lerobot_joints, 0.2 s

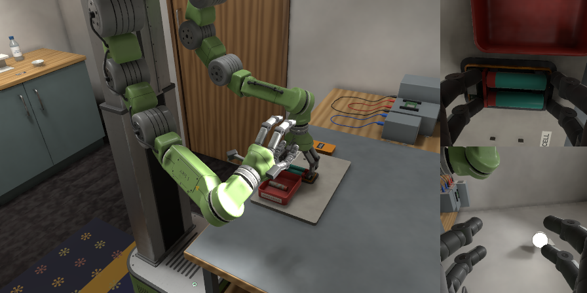R joints 20 -5 42 46 -123 129 40, 507 -90 309, 15 96 24, -5 -24 97, 66, tips 19 -41 146, 18 41 147, -18 40 146, -18 -41 147. L joints -9 -25 62 51 32 -103 42, 452 151 34, 5 -1 -100, -100 -1 -5, 73, tips 18 47 147, 18 -42 147, -18 -43 146, -18 46 147. Torso joints 752. Base. Camera 809 -791 750, -50 69 -53, 83 55 -6
{"right_j1.pos": 20.3, "right_j2.pos": -5.1, "right_j3.pos": 42.0, "right_j4.pos": 46.3, "right_j5.pos": -122.6, "right_j6.pos": 128.8, "right_j7.pos": 39.6, "right_grip.pos": 52, "right_thumb_x.pos": 18.8, "right_thumb_y.pos": -41.2, "right_thumb_z.pos": 146.4, "right_index_x.pos": 18.4, "right_index_y.pos": 40.7, "right_index_z.pos": 146.7, "right_middle_x.pos": -18.4, "right_middle_y.pos": 40.3, "right_middle_z.pos": 146.5, "right_ring_x.pos": -18.4, "right_ring_y.pos": -40.9, "right_ring_z.pos": 146.5, "left_j1.pos": -8.8, "left_j2.pos": -25.0, "left_j3.pos": 61.8, "left_j4.pos": 51.4, "left_j5.pos": 31.5, "left_j6.pos": -103.1, "left_j7.pos": 41.9, "left_grip.pos": 58, "left_thumb_x.pos": 18.1, "left_thumb_y.pos": 46.7, "left_thumb_z.pos": 146.7, "left_index_x.pos": 18.4, "left_index_y.pos": -42.2, "left_index_z.pos": 146.6, "left_middle_x.pos": -18.4, "left_middle_y.pos": -42.6, "left_middle_z.pos": 146.4, "left_ring_x.pos": -18.4, "left_ring_y.pos": 46.4, "left_ring_z.pos": 146.6, "t1.pos": 751.7, "forward.pos": 0.0, "left.pos": 0.0, "turn_left.pos": 0.0}

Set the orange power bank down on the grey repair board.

{"right_j1.pos": 20.3, "right_j2.pos": -5.1, "right_j3.pos": 42.1, "right_j4.pos": 46.3, "right_j5.pos": -122.6, "right_j6.pos": 128.8, "right_j7.pos": 39.6, "right_grip.pos": 52, "right_thumb_x.pos": 18.8, "right_thumb_y.pos": -41.0, "right_thumb_z.pos": 146.4, "right_index_x.pos": 18.4, "right_index_y.pos": 40.6, "right_index_z.pos": 146.8, "right_middle_x.pos": -18.4, "right_middle_y.pos": 40.4, "right_middle_z.pos": 146.1, "right_ring_x.pos": -18.4, "right_ring_y.pos": -40.6, "right_ring_z.pos": 146.1, "left_j1.pos": -8.8, "left_j2.pos": -26.5, "left_j3.pos": 64.5, "left_j4.pos": 52.4, "left_j5.pos": 32.8, "left_j6.pos": -105.9, "left_j7.pos": 43.2, "left_grip.pos": 65, "left_thumb_x.pos": 18.1, "left_thumb_y.pos": 52.7, "left_thumb_z.pos": 146.7, "left_index_x.pos": 18.4, "left_index_y.pos": -49.2, "left_index_z.pos": 146.6, "left_middle_x.pos": -18.4, "left_middle_y.pos": -49.6, "left_middle_z.pos": 146.4, "left_ring_x.pos": -18.4, "left_ring_y.pos": 51.4, "left_ring_z.pos": 146.6, "t1.pos": 751.7, "forward.pos": -0.1, "left.pos": 0.0, "turn_left.pos": 0.0}
